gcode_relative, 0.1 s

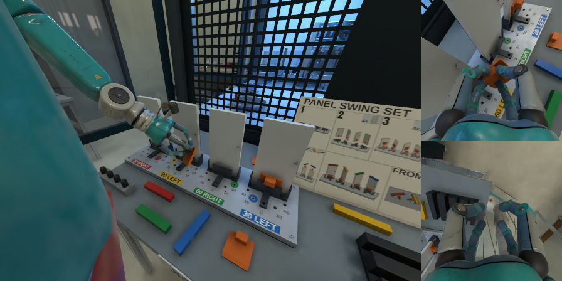R 344 -330 217, 0 0 -100, -98 21 0, 36, tips 0 -24 123, 25 0 123, 0 25 123, -25 0 123. L 318 388 137, 61 -40 -68, -16 -91 38, 21, tips 0 17 121, 12 0 122, 0 -17 122, -13 0 122. Base. Head 49 31. Camera 135 67 382, 56 64 -52, 75 -66 0

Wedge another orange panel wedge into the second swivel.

T1 G91 G1 X0.0 Y0.0 Z0.0 A0.0 B0.0 C0.0 S36.6
T2 G91 G1 X-0.1 Y8.8 Z-1.3 A2.1 B-5.6 C4.7 S6.0
